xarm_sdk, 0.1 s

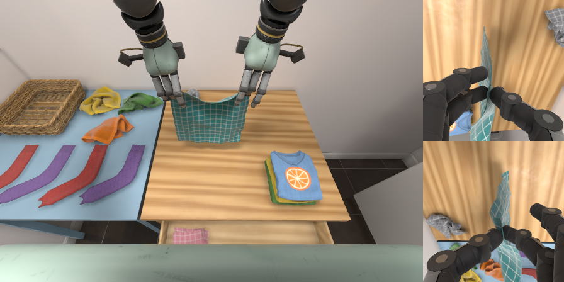R 535 -97 1138, 14 14 -98, -99 3 -14, 0, tips 0 1 139, 23 50 152, 0 15 148, -23 49 152. L 529 101 1130, 13 -13 -98, 99 1 13, 0, tips 0 5 142, 23 -15 147, 0 -13 146, -23 -47 150. Base. Head 0 54. Camera 128 0 1446, 58 0 -82, 0 -100 0
right.set_servo_cartesian([535.1, -97.0, 1138.2, -171.9, 8.3, -90.8])
right.set_gripper_position(0)
right.move_thumb(0.0, 0.9, 139.2)
right.move_index(23.0, 49.8, 152.0)
right.move_middle(0.0, 14.9, 148.1)
right.move_ring(-23.0, 48.9, 152.4)
left.set_servo_cartesian([528.7, 101.0, 1130.0, 172.3, 7.2, 89.7])
left.set_gripper_position(0)
left.move_thumb(0.0, 5.0, 142.4)
left.move_index(23.0, -15.2, 147.1)
left.move_middle(0.0, -12.6, 145.6)
left.move_ring(-23.0, -47.2, 149.6)
base.move(0.0, 0.0, 0.0)
head.move(0.1, 54.4)

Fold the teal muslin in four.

right.set_servo_cartesian([536.2, -97.0, 1137.9, -171.9, 8.3, -90.8])
right.move_thumb(0.0, 2.2, 138.3)
right.move_index(23.0, 43.9, 153.0)
right.move_middle(0.0, 10.3, 146.5)
right.move_ring(-23.0, 42.9, 153.4)
left.set_servo_cartesian([529.3, 101.0, 1129.6, 172.3, 7.2, 89.7])
left.set_gripper_position(1)
left.move_thumb(0.0, 0.3, 140.1)
left.move_index(23.0, -15.5, 146.6)
left.move_middle(0.0, -6.9, 143.6)
left.move_ring(-23.0, -41.2, 149.6)
base.move(-0.2, 0.0, 0.0)
